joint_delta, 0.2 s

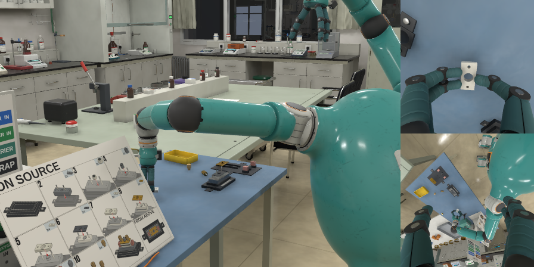R joints 163 35 -51 68 132 -115 -91, 283 64 507, -3 26 -97, -99 -15 -1, 126, tips 0 -75 146, 12 74 147, -12 74 147. L joints 128 126 -115 102 -82 76 -20, 352 583 31, 0 1 -100, 94 -34 0, 20, tips 0 21 129, 12 -16 131, -12 -16 130. Torso joints 368. Base. Camera -1019 911 567, 91 -33 -24, -35 -94 -1

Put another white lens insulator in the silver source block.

Rm500500500 L496497521542501510423485t500495498i500506497m500503499 B500500500
